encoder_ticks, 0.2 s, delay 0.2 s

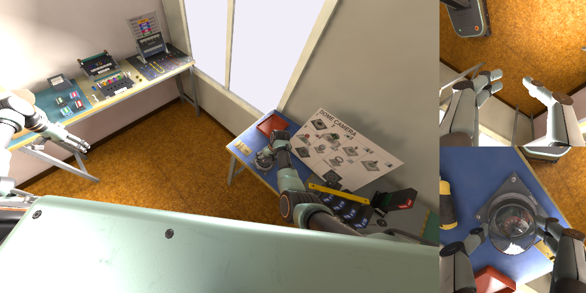R joints 23 -2 60 -2 -81 -98, 539 -215 54, 3 0 -100, -17 99 0, 74, tips 0 -48 145, 12 44 147, -12 44 147. L joints 11 67 57 73 -91 -128, 385 682 264, 0 -15 -99, 13 98 -15, 34, tips 0 26 145, 12 -25 146, -12 -25 147. Torso joints 945. Base. Camera 122 11 839, 51 6 -86, 12 -99 0
2304,2021,2735,2025,1126,929,74,0,-48,145,12,44,147,-12,44,147,2173,2813,2694,2875,1009,593,34,0,26,145,12,-25,146,-12,-25,147,945,0,0,2048

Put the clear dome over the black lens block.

2327,2021,2693,2022,1126,930,71,0,-47,146,12,42,147,-12,43,147,2171,2813,2695,2877,1010,593,34,0,26,145,12,-25,146,-12,-25,146,945,0,0,2048
